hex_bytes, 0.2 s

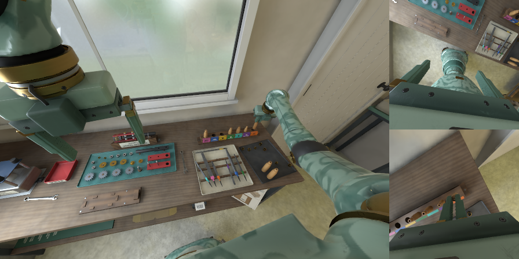R 378 524 571, 3 94 33, 100 0 -10, 8. L -162 193 144, 1 100 1, 95 -1 31, 110. Base. Camera 1349, 0 73 69, 100 0 0

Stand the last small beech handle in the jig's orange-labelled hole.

7DE7E784D8077E37E4FFF800800800800800800000800800800
